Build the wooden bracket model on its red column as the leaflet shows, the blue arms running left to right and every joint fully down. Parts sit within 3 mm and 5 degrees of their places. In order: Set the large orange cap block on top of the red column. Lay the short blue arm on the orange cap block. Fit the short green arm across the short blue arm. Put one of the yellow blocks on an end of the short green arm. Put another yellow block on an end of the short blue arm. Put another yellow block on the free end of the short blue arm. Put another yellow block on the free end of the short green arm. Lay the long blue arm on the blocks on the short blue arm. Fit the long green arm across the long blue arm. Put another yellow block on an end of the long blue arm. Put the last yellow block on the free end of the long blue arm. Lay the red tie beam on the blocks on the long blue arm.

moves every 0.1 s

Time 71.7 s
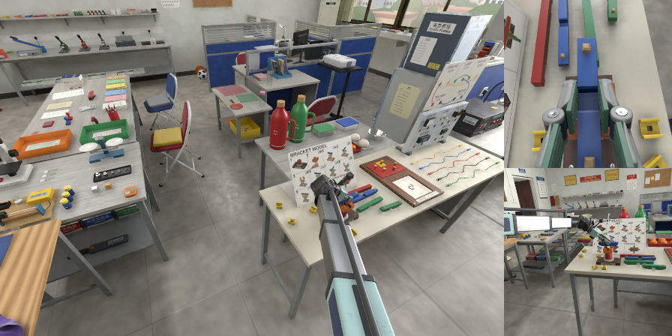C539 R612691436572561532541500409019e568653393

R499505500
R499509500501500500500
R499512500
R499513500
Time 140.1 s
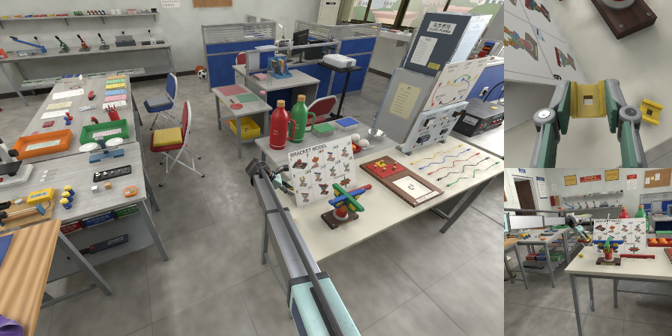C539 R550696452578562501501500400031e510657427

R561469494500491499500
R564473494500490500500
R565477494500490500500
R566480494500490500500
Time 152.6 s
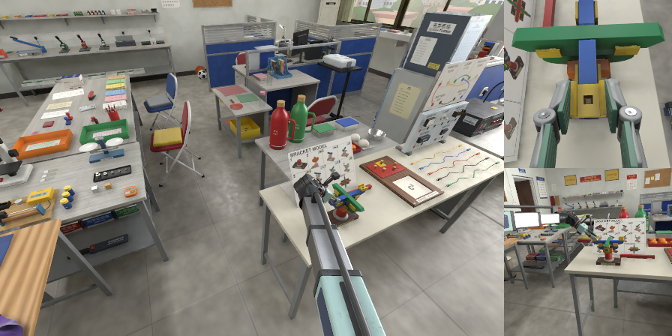C539 R591684426570563532542500409031e551645383

hold
hold
hold
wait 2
R501487501
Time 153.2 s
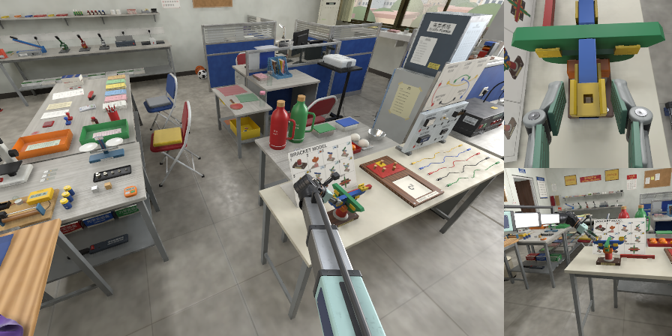C539 R591684426570563532542500409044e551645383

R503475503
R513464512499500502500
R524461523497500504484
R537470535496500507500
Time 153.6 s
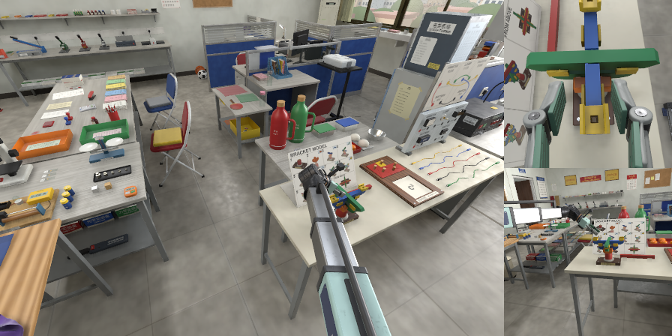C539 R596673431569566531542500409044e554636387

R545483543496500508500
R549497547496501509500
R551506549496501510500
R551511549496500510500
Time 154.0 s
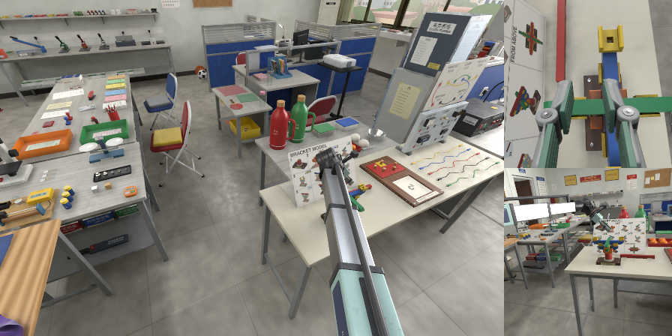C539 R611672445562574527541499409028e570630403

R551513549496500510500
R551516548496500509500
R550519548496500509500
R549524547496500509500
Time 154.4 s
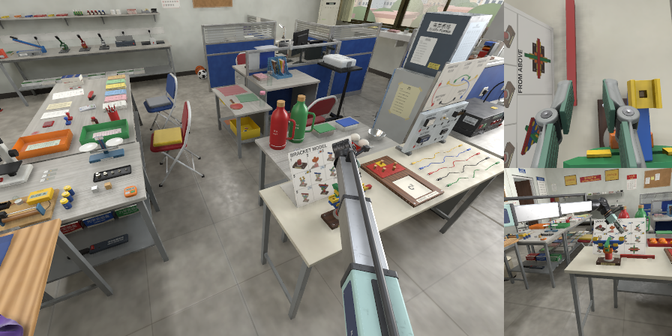C539 R627677461554581523541499409028e589630421

R547529545497500509500
R544536542497501509500
R539544537497500508500
R532551530498500506500
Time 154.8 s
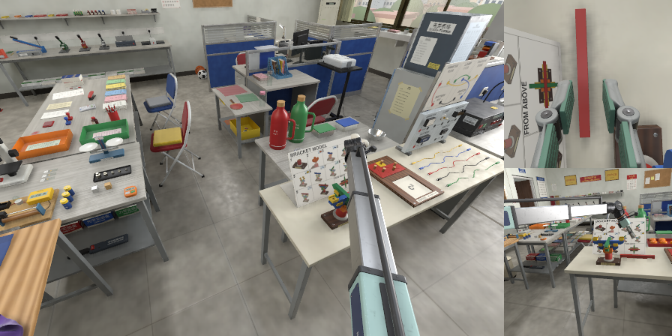C539 R641689474546587520540500408028e606637437

R523555522498500504500
R514550513
R507542506
R503526502500500501500
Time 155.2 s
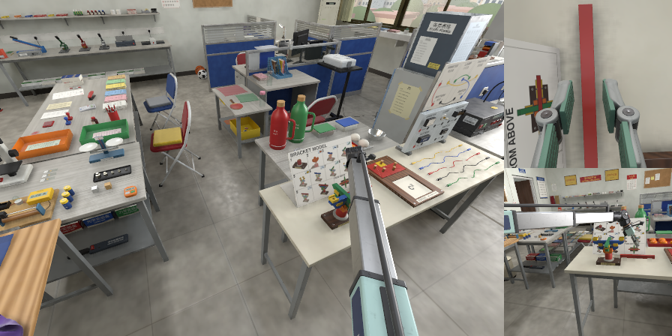C538 R647703474544588518538499408028e614649441

hold
R500504500
hold
hold
hold
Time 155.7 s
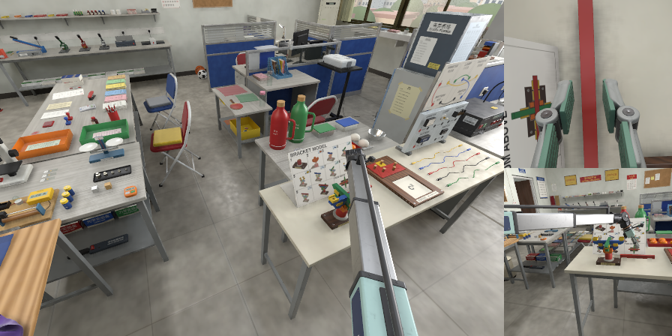C539 R646706478543588519540500408028e614653444

R499512500500500500510
R499523501
R499533501
R499535501
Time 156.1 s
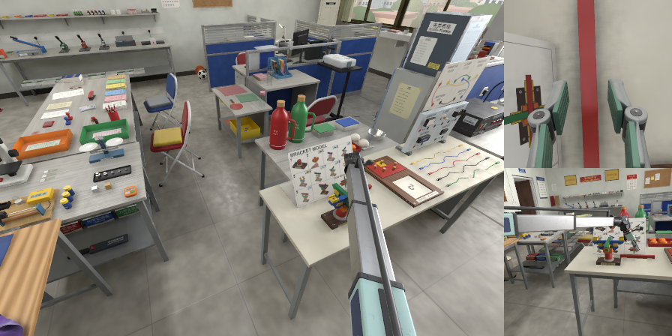C539 R646713479543588519540500408038e614658444

R499533500
R499530500
R499526500
R500521500
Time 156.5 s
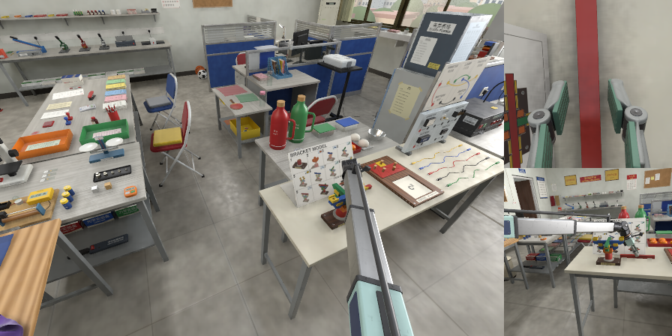C539 R645723479543588519540500408038e614667445

R500513500
hold
hold
R500501500500500500462
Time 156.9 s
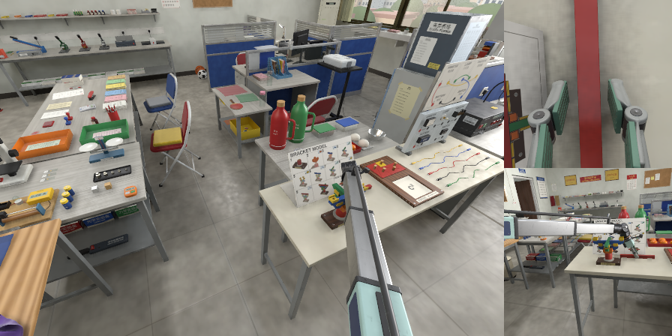C539 R645725479543588519540500408038e614670445

hold
R500501500
hold
hold
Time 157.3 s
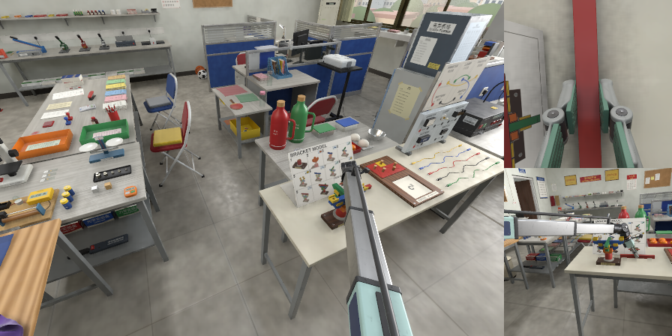C539 R645725479543588519540500408019e614670445

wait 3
R500492500
R500481500
R500464500
R500450499
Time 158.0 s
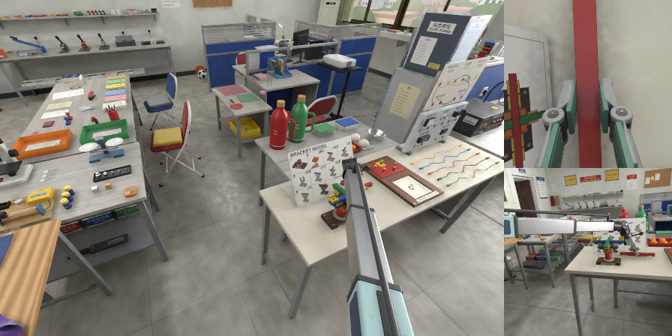C538 R647718475543588518538500408019e614665441

R500438500
R500432499
R498429497
R494430492
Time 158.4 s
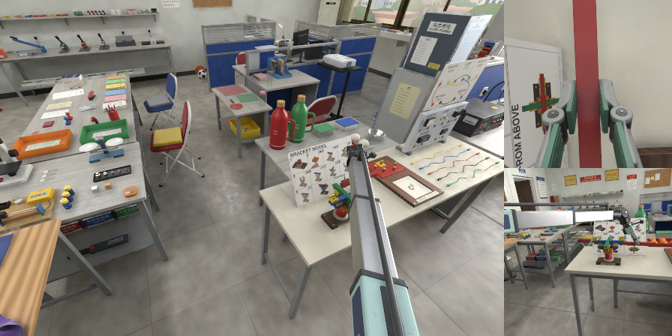C539 R645698478543588519540500408019e614648444

R485436482
R476445470
R468457458
R463466451
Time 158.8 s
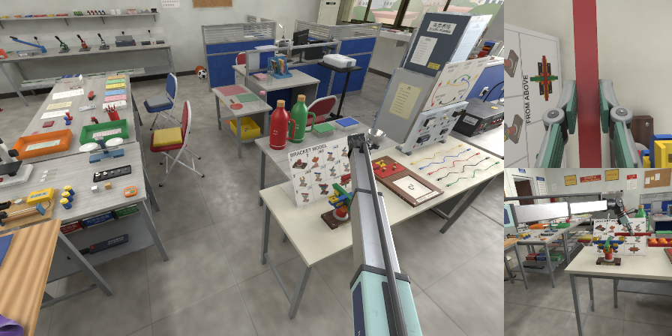C539 R638681469543588519540500408019e608631436

R459475447
R457480446500499500500
R456485444
R457487444
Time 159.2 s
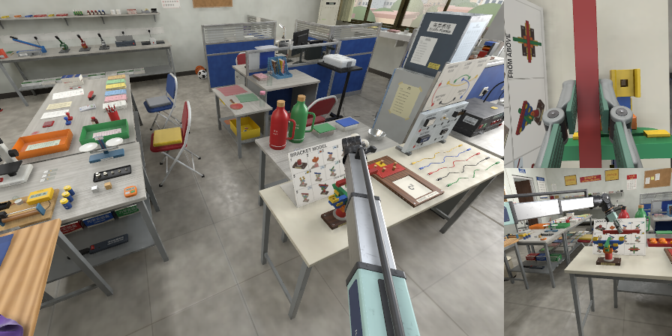C539 R624674451543588519541500409019e595625418

R460491448
R464496454
R474504466
R483509478
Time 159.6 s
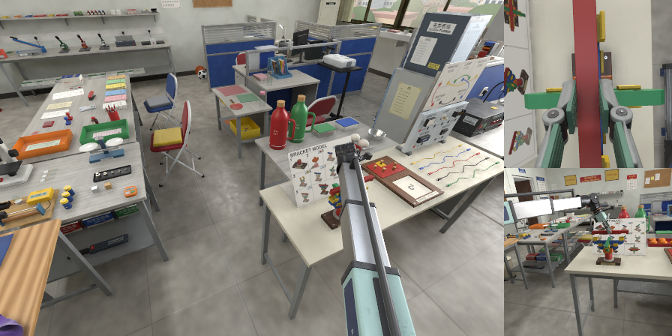C539 R613673437543588520541500409019e584623403

R491509489
hold
hold
hold
hold
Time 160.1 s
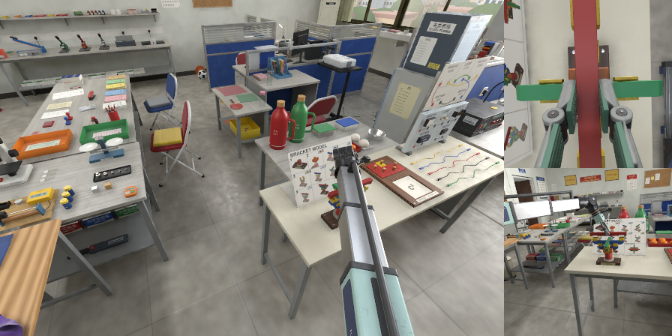C539 R612675436543588519541500409019e582625400

R500504500
R500508500
R500512500
R500513500
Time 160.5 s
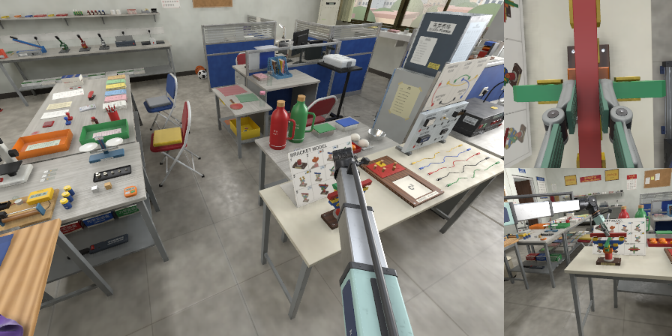C539 R612677436543588519541500409019e582627400

R500513500
R500512500
R500510500
R500506500
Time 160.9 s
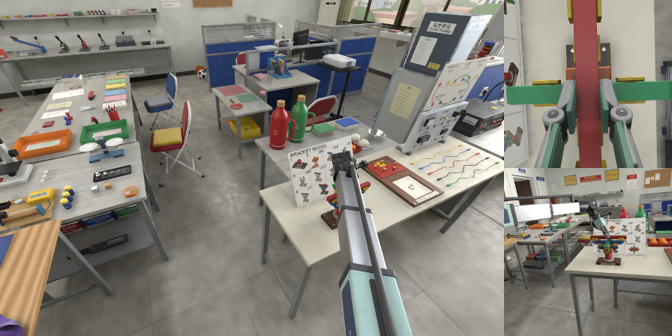C539 R612681436543588519541500409019e582630400

R500503500
hold
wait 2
R500501500500500501513
hold
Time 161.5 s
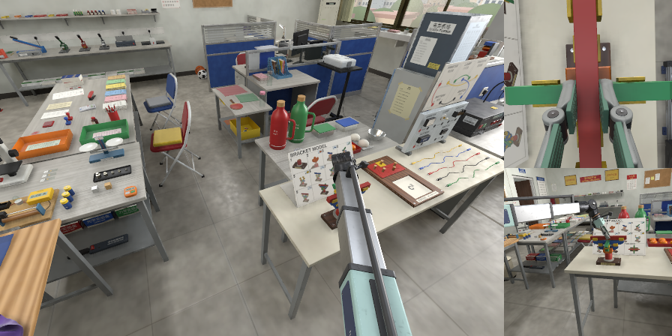C539 R612682436543588519541500409019e582631400

hold
hold
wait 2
R500490500
R500480499500499500540
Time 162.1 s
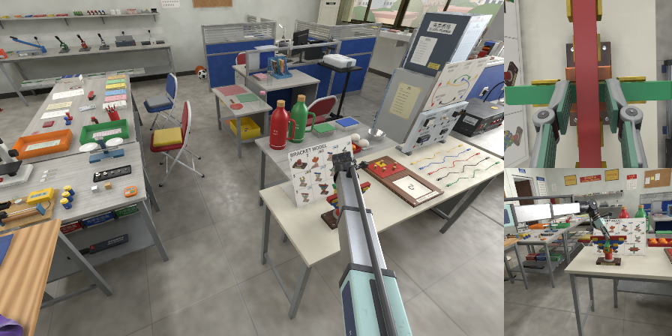C539 R612681436542589519541500409032e583630400

R498467493500499500540
R495460485500500500540
R493457476500500499540
R491456470500500499540
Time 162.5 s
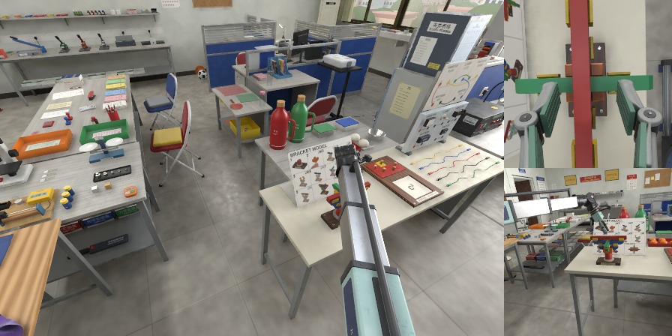C538 R611669429542589519539500408067e581619394

R490460468500500500529
R490463469
R492470474
R494478479
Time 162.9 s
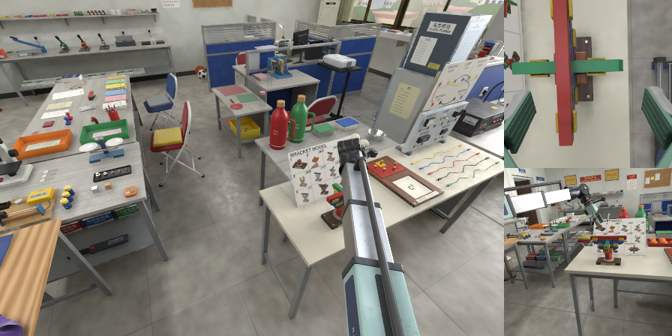C539 R607658422542589520542501409096e579610387

R496487487
R498494494
hold
R500499500
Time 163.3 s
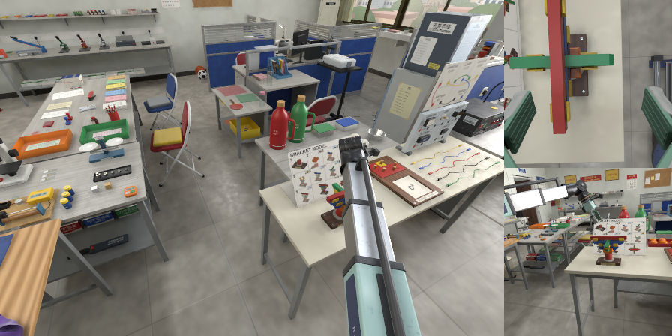C539 R607654419542589520541501409096e578607384

hold
hold
hold
hold
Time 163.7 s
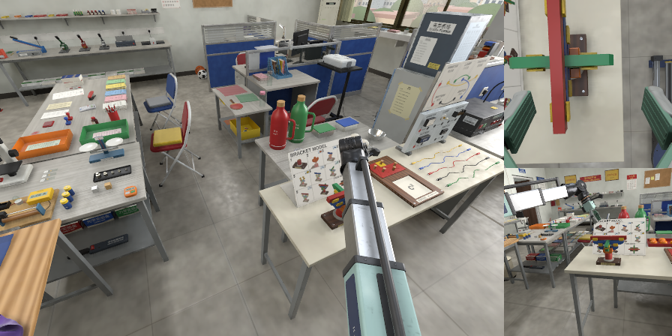C539 R607654419542589519541500409096e578607384

hold
hold
hold
hold
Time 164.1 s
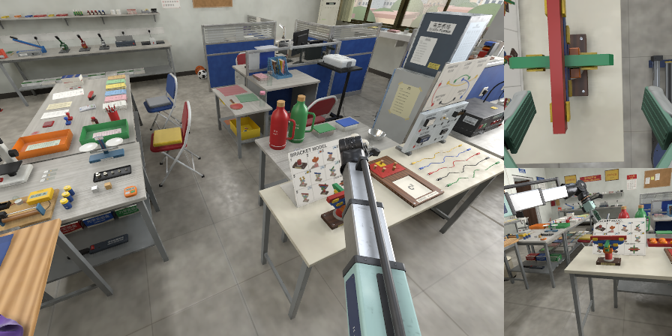C539 R607654419542589520541500409096e578607384

done
